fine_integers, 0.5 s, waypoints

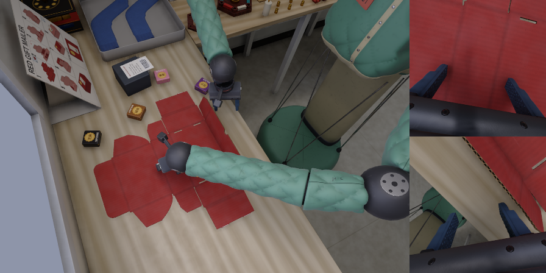R 622 -66 836, -14 10 -98, 83 -53 -17, 70. L 896 30 797, -2 -38 -93, -100 6 0, 100. Base. Camera 1031 411 1694, -28 -41 -87, -87 48 5
62162,-6634,83623,-26196,-14255,1097,7000,89608,3021,79737,19458,-20632,3808,9970,0,0,0

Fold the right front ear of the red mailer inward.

61490,-12594,83262,-21324,-19915,293,6981,89350,2776,77895,19483,-20678,3782,10000,1,9,15
